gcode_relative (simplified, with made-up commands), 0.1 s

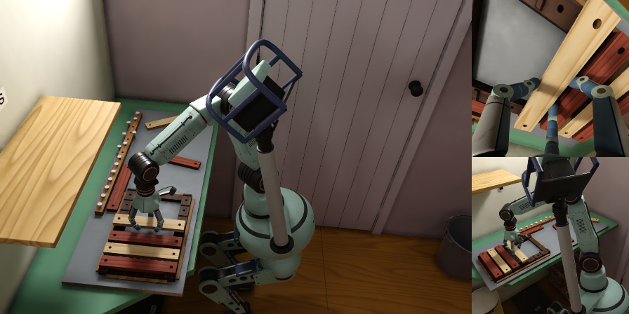R 367 227 70, 0 0 -100, 11 99 0, 53, tips 0 -27 147, 31 23 149, -30 23 149. Base. Camera 182 1256 1262, -7 -76 -65, -100 3 6

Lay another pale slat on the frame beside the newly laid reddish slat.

G91 G1 X0.4 Y-0.2 Z-3.3 A0.0 B0.0 C0.0 S38.2
